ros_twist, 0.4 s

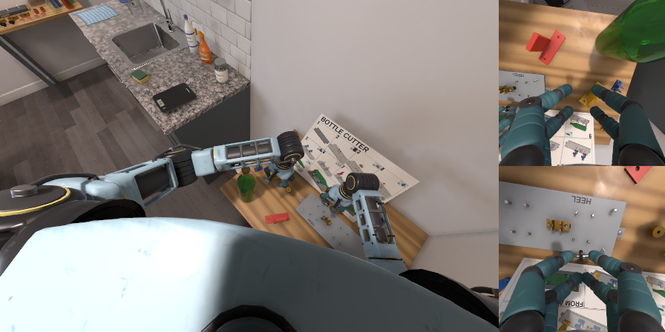R 368 -286 97, 0 1 -100, 46 89 1, 20, tips 19 -19 131, 19 17 131, -19 6 130, -19 -6 131. L 382 -40 199, 1 1 -100, 51 86 1, 26, tips 18 21 131, 19 -21 131, -19 -21 131, -19 20 131. Base. Camera 113 12 804, 44 10 -89, 22 -98 0

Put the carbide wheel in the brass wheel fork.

right_twist: {linear: {x: -0.056, y: -0.033, z: -0.050}, angular: {x: 0.00, y: 0.00, z: -0.15}}
right_gripper: {position: 0.005}
right_thumb: {thumb_x: 0.000, thumb_y: 0.000, thumb_z: 0.000}
right_index: {index_x: 0.000, index_y: 0.000, index_z: 0.000}
right_middle: {middle_x: 0.000, middle_y: 0.000, middle_z: 0.000}
right_ring: {ring_x: 0.000, ring_y: 0.000, ring_z: 0.000}
left_twist: {linear: {x: 0.001, y: -0.001, z: 0.000}, angular: {x: 0.00, y: 0.00, z: 0.00}}
left_gripper: {position: 0.026}
left_thumb: {thumb_x: 0.000, thumb_y: 0.000, thumb_z: 0.000}
left_index: {index_x: 0.000, index_y: 0.000, index_z: 0.000}
left_middle: {middle_x: 0.000, middle_y: 0.000, middle_z: 0.000}
left_ring: {ring_x: 0.000, ring_y: 0.000, ring_z: 0.000}
cmd_vel: {linear: {x: 0.000, y: 0.000}, angular: {z: 0.000}}
